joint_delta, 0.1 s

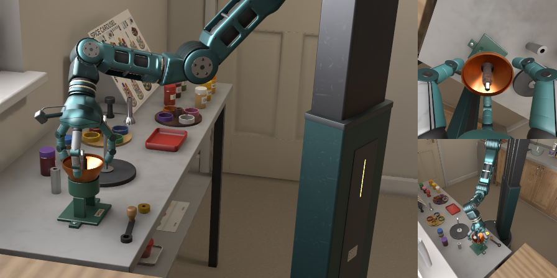R joints -61 37 67 36 -87 117, 281 489 137, 0 0 -100, 61 -79 0, 98, tips 0 -55 153, 51 29 153, -50 29 153. Torso joints 751. Base. Camera -842 1385 774, 60 -71 -38, -76 -65 4

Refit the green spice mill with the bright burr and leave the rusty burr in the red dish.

R500500499500500500488t500502500i494497500m506497500 B500500500
